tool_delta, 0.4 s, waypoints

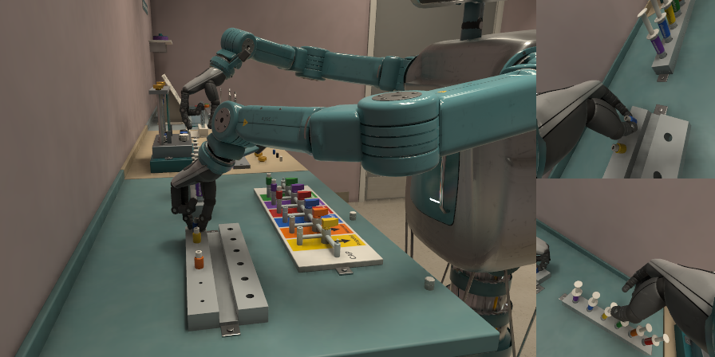R -162 142 1017, 5 97 -24, -98 0 -20, 21, tips 15 22 124, 15 72 125, 6 44 74. L -138 294 757, 0 100 0, 91 0 -40, 2, tips 15 -33 124, 16 -56 125, 7 -43 72. Base. Camera 335, 0 26 96, 100 0 0

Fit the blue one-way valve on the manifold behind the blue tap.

R500500500500500500501t500500500i500500500m500500500 L508507476500500500498t503475490i505525489m500500496 B500500500
